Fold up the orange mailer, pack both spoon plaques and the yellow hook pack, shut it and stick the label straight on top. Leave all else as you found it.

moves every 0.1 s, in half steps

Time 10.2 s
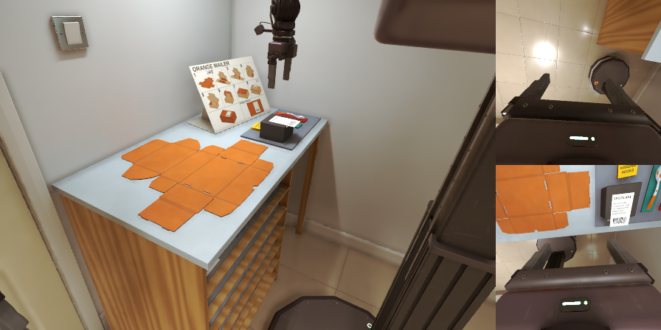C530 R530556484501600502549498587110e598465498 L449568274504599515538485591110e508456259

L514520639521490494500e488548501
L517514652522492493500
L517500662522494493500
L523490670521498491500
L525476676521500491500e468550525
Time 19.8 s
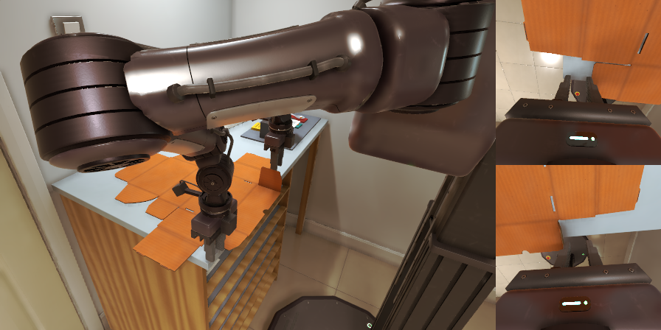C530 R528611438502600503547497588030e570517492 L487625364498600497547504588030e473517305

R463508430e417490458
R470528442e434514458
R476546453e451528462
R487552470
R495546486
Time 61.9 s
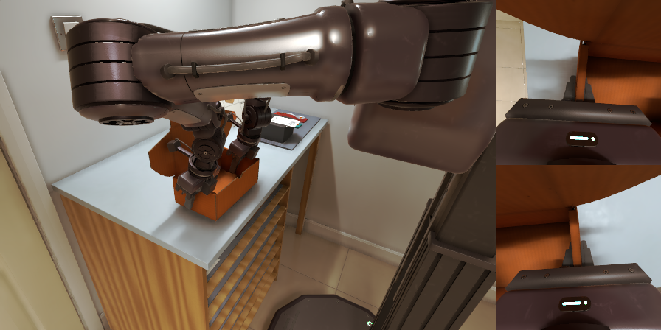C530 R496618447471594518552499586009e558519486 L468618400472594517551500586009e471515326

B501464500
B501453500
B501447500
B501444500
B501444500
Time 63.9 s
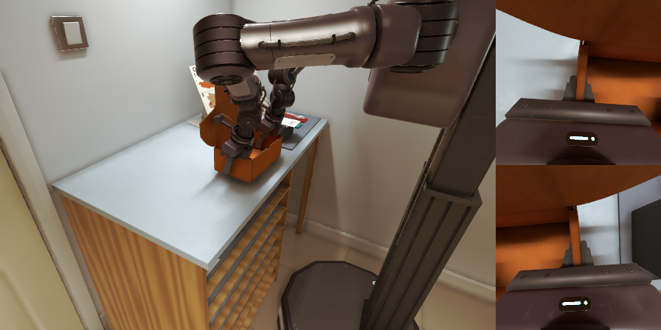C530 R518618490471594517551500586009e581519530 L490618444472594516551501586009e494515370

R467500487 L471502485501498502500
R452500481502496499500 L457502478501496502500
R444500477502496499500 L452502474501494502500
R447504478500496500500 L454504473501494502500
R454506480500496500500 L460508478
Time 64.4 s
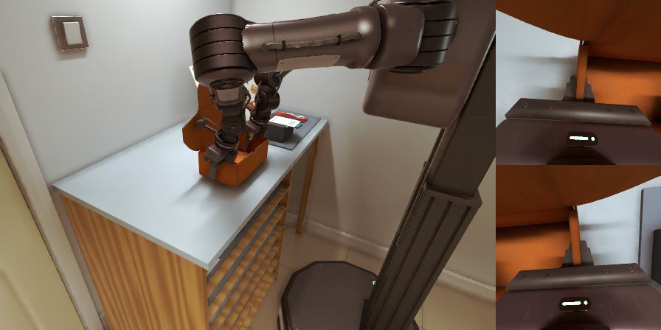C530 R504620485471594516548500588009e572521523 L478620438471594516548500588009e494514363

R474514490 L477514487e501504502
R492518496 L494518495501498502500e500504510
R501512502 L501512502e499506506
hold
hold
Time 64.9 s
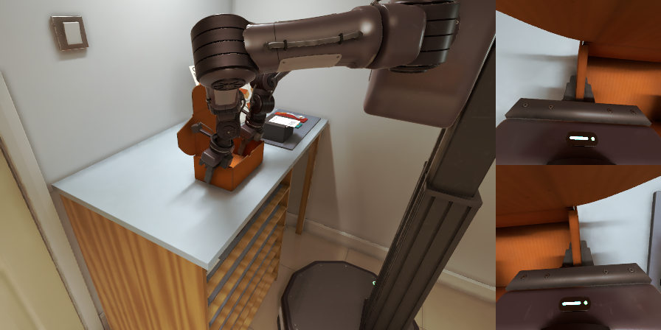C530 R501622484471594516547500588009e569523520 L475622437471595516547500588009e494515363

R501504502501500502519 L503504500502500503519
hold
hold
hold
hold
L502506499500500503500
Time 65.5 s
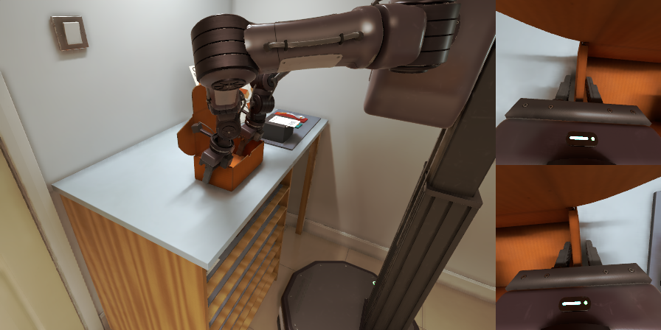C530 R501622484471594516547500588028e569523520 L475622437471594517547499588029e494515363

R504504502
hold
hold
R506478501e497482502 L506478498
R506448498500500500500 L508448497499500498500
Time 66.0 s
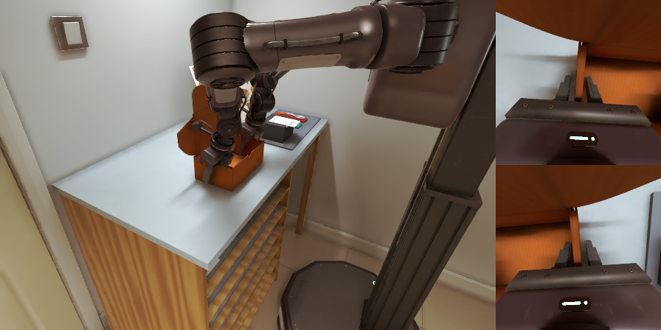C530 R501619484471594516547500588028e569521520 L476619437471594516548500588029e494514362

R508412497499500498500 L506412495499500498500
R516396498499498496500e505476506 L509394488495504496500e501446479
R531414514498488491500e520452525 L508406471491524495500e504446469
R547446537499476486500 L504430454484544492500e509454463
R554464549499470483500 L503446445481554492500
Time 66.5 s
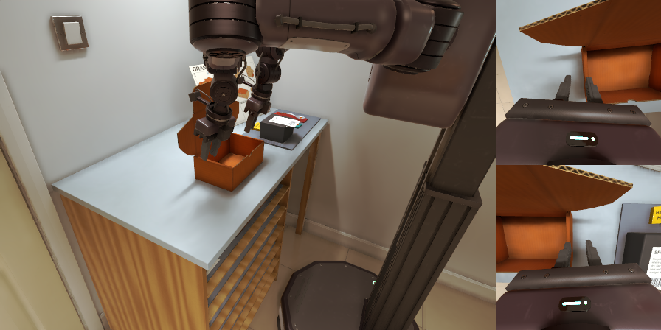C530 R509598488477597512536497593028e574509527 L477596429479597513566504575029e496501353

R557474554498470481500 L503454442479558493500
R562478566500474480500 L501458443481558492500
R565480581502482483500e556474533 L499464450484556492500
R566488598505496486500e559464530 L495474461488548494500e507480489
R566496608504508489500e562472528 L495484474490540497500
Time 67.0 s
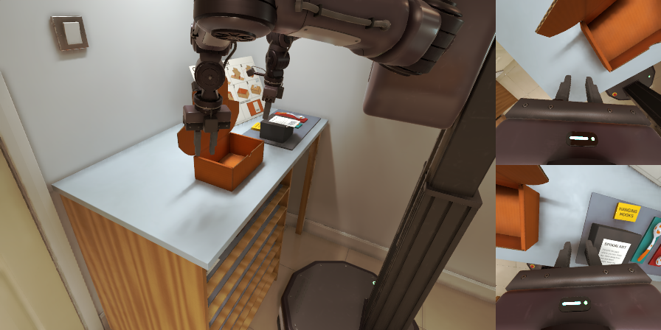C530 R525594510491599510521492597028e590502537 L476587416490599507594507532029e499495343

R564500612505514491500e562488525 L494490482493538498500
R563502613507516492500e562498521 L494496482495536496500
R562500612507516492500e555496515 L491492482495536496500
R563498611508516491500 L491492482496536498500
R563498611509516493500 L492492483496536498500
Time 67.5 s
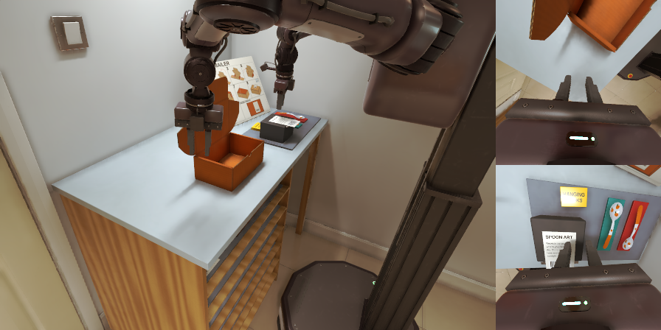C530 R543594541501599517534484593028e608500543 L473585411495600505600505497029e500492342

R563498611508516494500 L492494481495536496500
R560498610507516492500 L494492482495536496500
R562500612508516491500 L492492481496536498500
R561500607508514491500e516496501 L491492482496534498500
R559498601507514492500 L492494481496532498500
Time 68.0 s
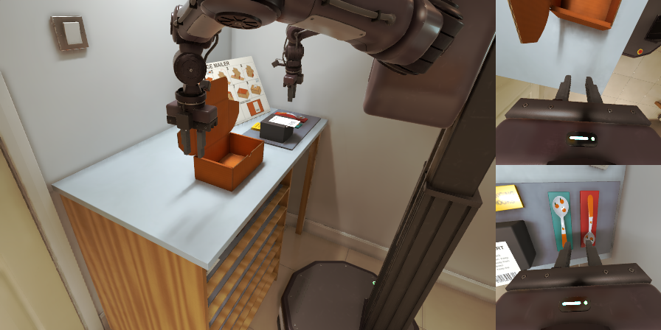C530 R559594572510597522545476586028e619501544 L471583407499600502593502464029e501491341

R547496583506512495500 L495494484496528498500
R535498559505508496500 L496496488496520498500
R519498531503504498500 L498498494499510498500
hold
hold
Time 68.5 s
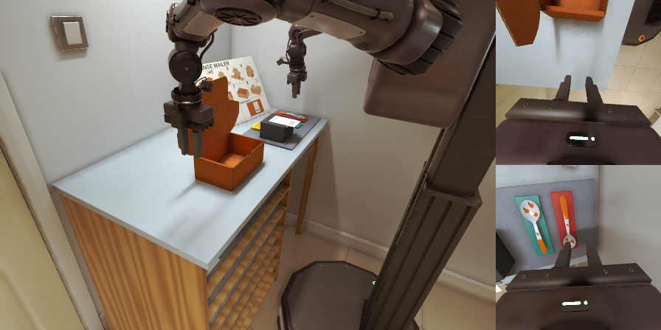C530 R565594583514596523549473583028e621501544 L470583405500600500588500452029e501490342

hold
L503498498
hold
hold
R503496498
hold
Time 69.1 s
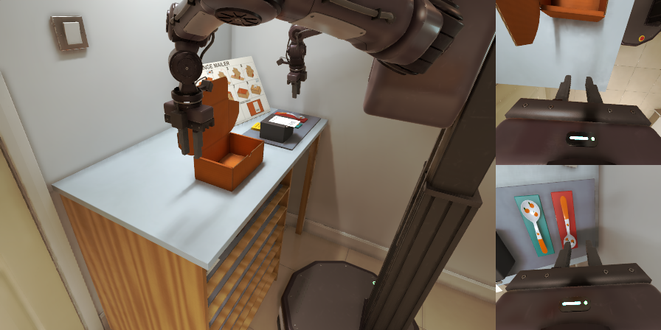C530 R565594583514596524549472583028e621501544 L470583405500600500588500452029e501490342

hold
hold
R496518501
R492540503
R488564507
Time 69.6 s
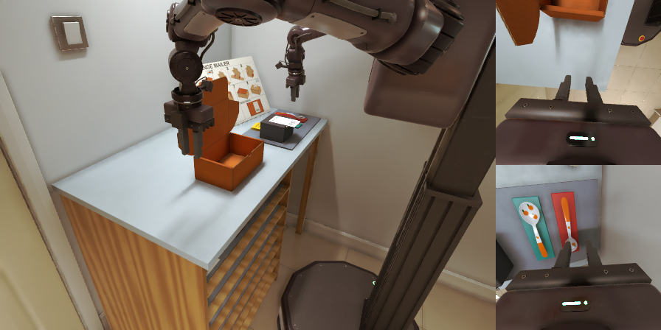C530 R564600584514596524549472583028e618503544 L470583405500600500588500452029e501490342

R483576508
R486574505e449526494
R490564503e458526492
R496550501
R500538497
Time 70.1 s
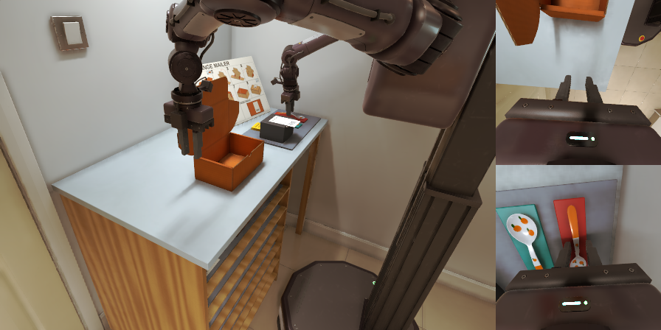C530 R561618586515596523549472583028e608510543 L470583405500600500588500452029e501490342

R502518499 L502498499
R502504499
hold
hold
R502500499500500500472
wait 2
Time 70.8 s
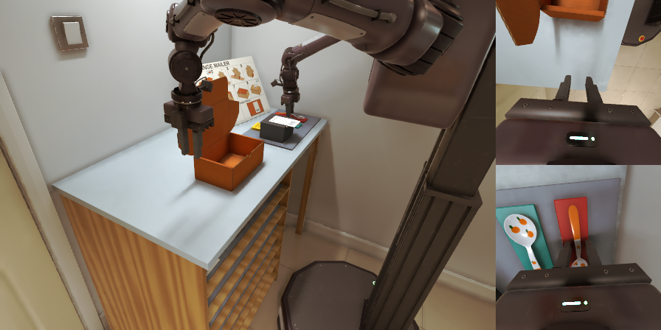C530 R561620585514596523549473583028e607512543 L470583405500600500588500452029e501490342

hold
hold
hold
hold
hold
R503472498
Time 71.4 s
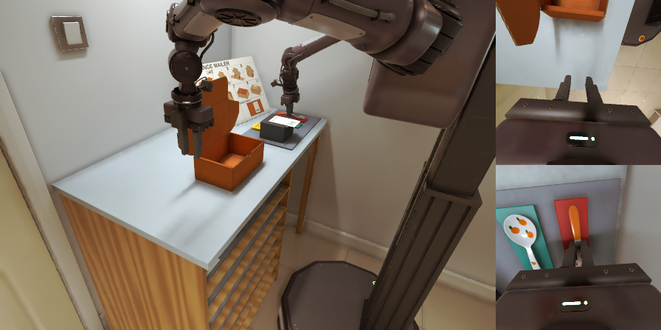C530 R561619585514596523549473583010e607512543 L470583405500600500588500452029e501490342

R503442498
R499412496
R496396488500496500500
R478408459500484500500e516460501
R461436427502472499500e499468498
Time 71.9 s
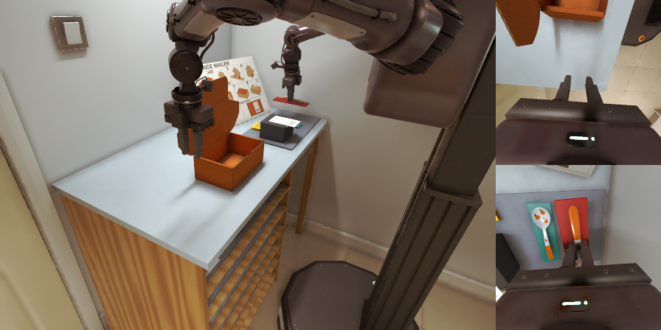C530 R558597580511596525542473586010e615502544 L470583405500600500588500452029e501490342

R448466404502462499500e485478497
R442488393499456498500
R444496392499450498500
R443498395500444500500
R447498402500440500500
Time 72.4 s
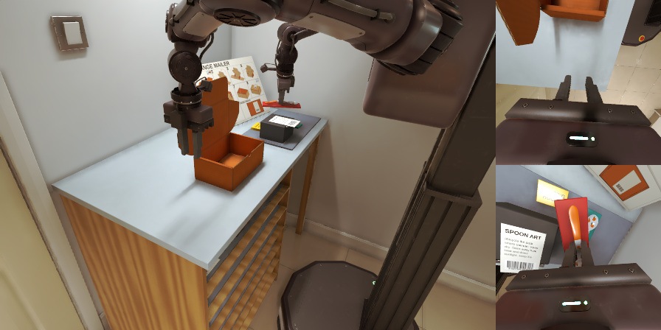C530 R542594551500596528498472596010e610499543 L470583405500600500588500452029e501490342

R448498404498440501500e464494493
R449498405498440501500e459488489
R450500407500440500500
R449498405500440500500
R451498404498440501500
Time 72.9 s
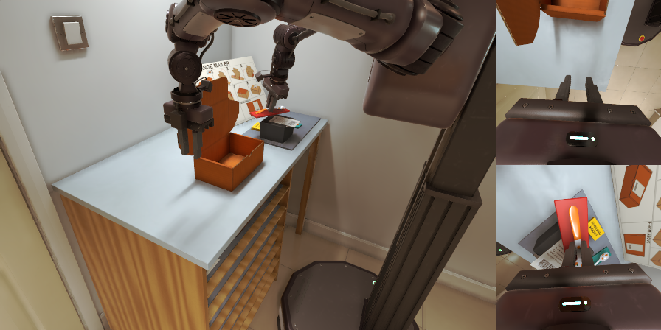C530 R528594528486596524450472582010e599497540 L470583405500600500588500452029e501490342

R449498402498440501500
R449500402500442500500e439494474
R447500397500452500500e430494466
R444500392498464501500e423498456
R444502389500478500500
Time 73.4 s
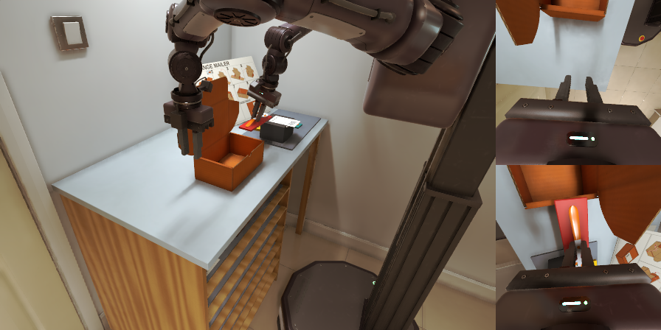C530 R512595497476596514416473548010e582496532 L470583405500600500588500452029e501490342

R442500390500490500500
R445502393
R445502393e423512418
R446502395e427512410 Le499494506
R451500401e439512408
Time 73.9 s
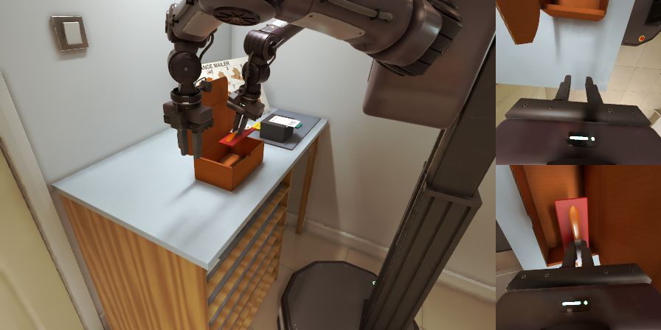C530 R495596468476596513415473546010e560499511 L469583405500600500588500452029e501490342

R460500419
R470500442
R487498470
hold
hold
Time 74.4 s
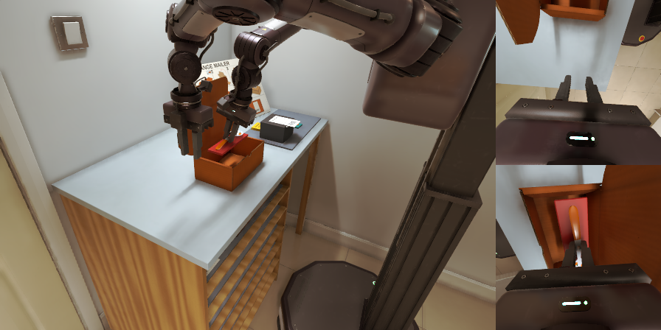C530 R490596457476596513415473546010e553501498 L470583405500600500588500452029e501490342

hold
hold
hold
hold
R504498505
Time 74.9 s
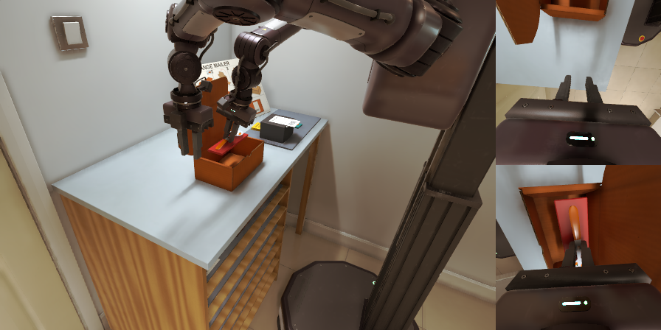C530 R490596457476596513415473546010e553501498 L469583405500600500588500452029e501490342

hold
hold
hold
hold
R491516507
R479536516
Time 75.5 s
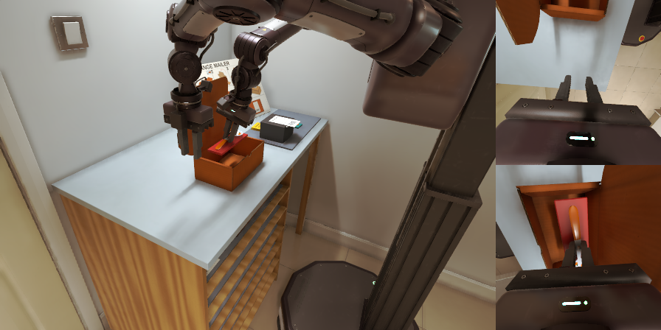C530 R489597458476596513415473546010e553502498 L470583405500600500588500452029e501490342

R479562516
R486582511
R493580508
R498564504
R501546502
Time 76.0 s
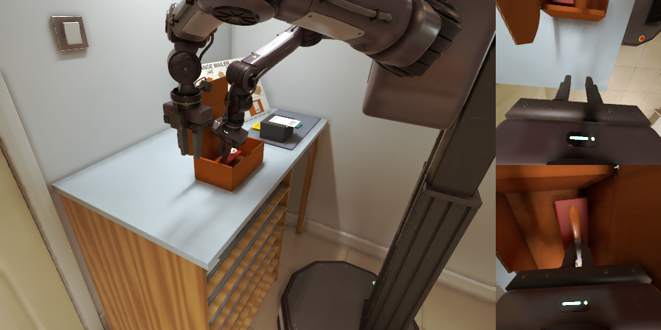C530 R485617461476596513415473546010e552514494 L469583405500600500588500452029e501490342

R503530500
R504514502e497506487
Re497500490
R503498500
hold
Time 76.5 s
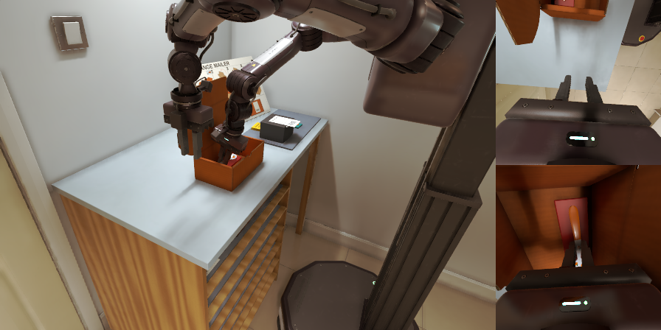C530 R485621461476596513415473546010e552516492 L470583405500600500588500452029e501489342

R503498500500500500514
hold
R503498500
hold
hold
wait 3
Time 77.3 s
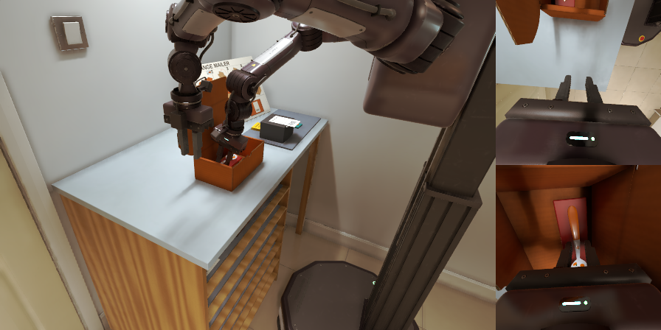C530 R485621461476596513415473546024e552516492 L470583405500600500588500452029e501489342

R503474500498500501504
R506446501
R514418505
R529404508
R548408529499502496500e522440551 Le498500507
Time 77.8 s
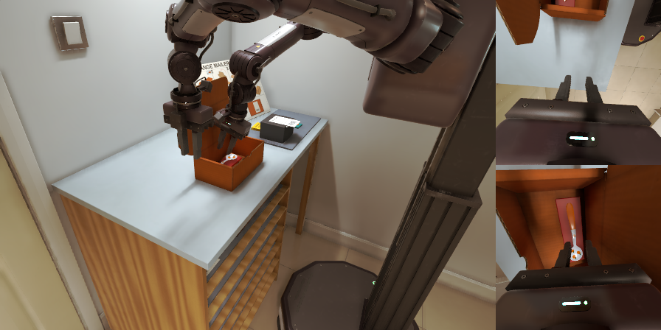C530 R487605461475596512415472546028e553507499 L469583405501600500588500452029e501489342

R565428551497506492500
R572458576493510488500
R571484594489512483500
R571496602488512481500
R570496600489512483500e564490566
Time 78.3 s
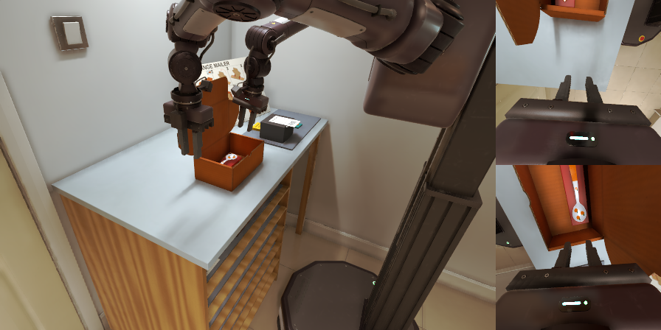C530 R505595482487599507417486554028e568500521 L470583405500600500588500452029e501489342

R569496598489516483500
R569494598491520485500
R567496600491534489500
R565498599495546494500
R561500595498554497500e569504537
